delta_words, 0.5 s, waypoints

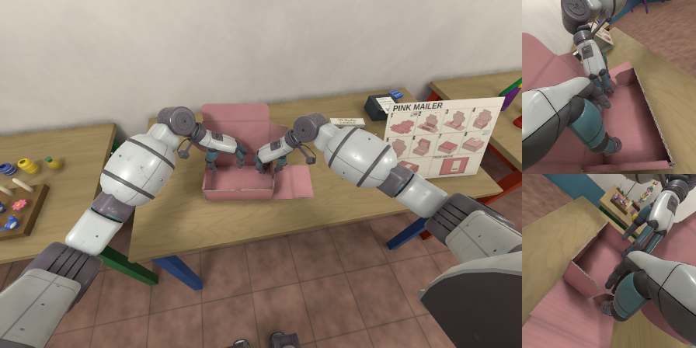R 37 704 530, 0 99 13, -100 0 -1, 29, tips 21 33 153, 29 84 154, 6 80 154. L -126 657 510, -1 100 0, -96 -1 -28, 73, tips 21 -12 153, 30 -105 155, 6 -106 154. Base. Head -9 54. Camera 1531, 0 81 58, 100 0 0

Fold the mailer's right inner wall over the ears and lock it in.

R right 58 up 78 near 20 tipnear 3 cw 3 tipleft 5 open 1t500500500i500499501m499503500 L left 3 down 63 near 1 tipaway 0 close 1t499500500i500501500m500501500 B500500500
